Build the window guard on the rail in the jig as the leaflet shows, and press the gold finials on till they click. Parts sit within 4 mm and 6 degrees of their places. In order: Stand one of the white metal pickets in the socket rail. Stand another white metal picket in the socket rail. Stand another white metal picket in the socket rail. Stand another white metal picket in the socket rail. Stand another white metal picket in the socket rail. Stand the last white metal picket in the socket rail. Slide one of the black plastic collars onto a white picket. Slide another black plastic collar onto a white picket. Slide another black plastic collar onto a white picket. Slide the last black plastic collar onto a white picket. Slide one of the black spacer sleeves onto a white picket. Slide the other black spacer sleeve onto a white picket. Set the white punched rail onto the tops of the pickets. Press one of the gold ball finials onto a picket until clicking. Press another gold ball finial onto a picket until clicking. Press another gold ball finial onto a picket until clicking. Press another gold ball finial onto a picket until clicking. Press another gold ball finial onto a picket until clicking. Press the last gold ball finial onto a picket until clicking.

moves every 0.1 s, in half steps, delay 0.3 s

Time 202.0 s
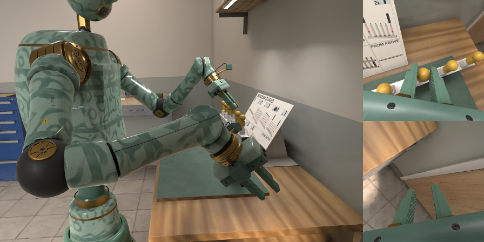C513 R542573377568573503571435471028e440540345 L547548496559574468453500412020e469554544

L499508501
hold
hold
hold
L499502499
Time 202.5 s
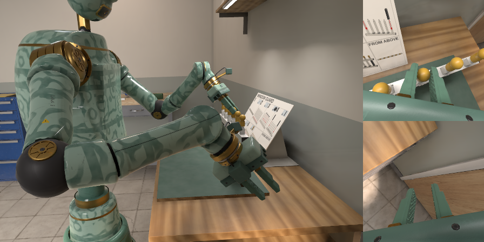C513 R542573377568573503571435471028e440540345 L547552496560574468453500412020e467556545

L500506500
L500508500
L503512500
L503516500
L503520500
hold
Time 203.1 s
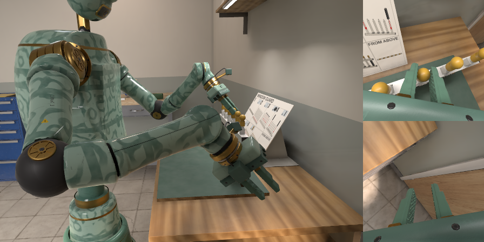C513 R542573377568573503571435471028e440540345 L547552496560573468453500412020e466556545

hold
L500510500
L499502501
L499498501
L499494501
hold
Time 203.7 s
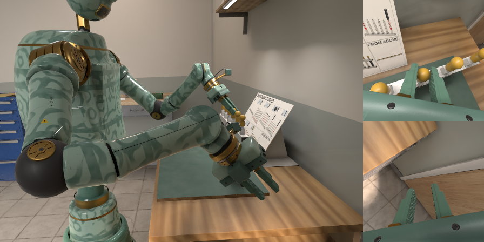C513 R542573377568573503571435471028e440540345 L547552496560573468453500412020e466556545

hold
hold
L500502500
L500506500500500500516
hold
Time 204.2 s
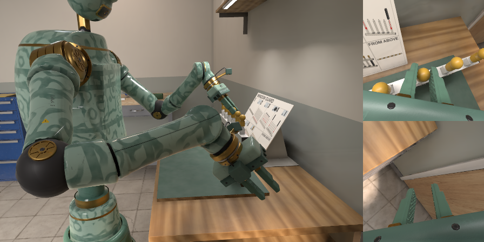C513 R542573377568573503571435471028e440540345 L547552496560574468453500412020e467556545

L499502501
hold
L497496500
L490476505
L478456509
L451452517
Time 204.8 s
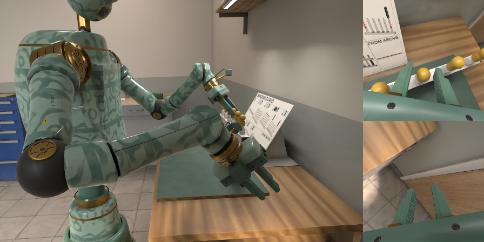C513 R542573377568573503571435471028e440540345 L547553496560574468453499412036e466556545

L426456524
L409466530e477506542
R499498501500500500540 L401478533499500501540e468506552
R500500500500500500540 L399486532499500501540e464500565
R500500500500500500540 L403492530501502501540e464494568
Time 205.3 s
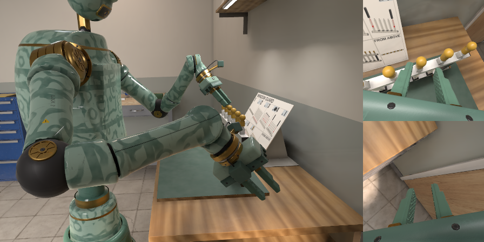C513 R542573377568573503571435471028e440540345 L537543500560573468453500412036e466555550

R499498501500500500540 L420496524501502501540e471490558
R499498501500500500540 L444498516500500503534e479488543
R499500499500500500512 L469500507
hold
hold
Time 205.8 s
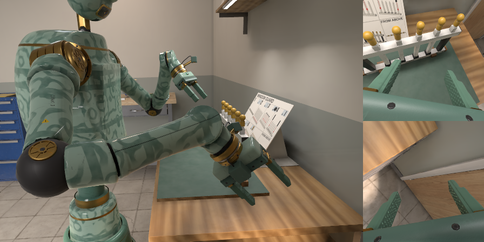C513 R542573377568573503571436471098e440540345 L512539508560573468453500412076e457555565

hold
R500498500 L499500501
hold
hold
hold
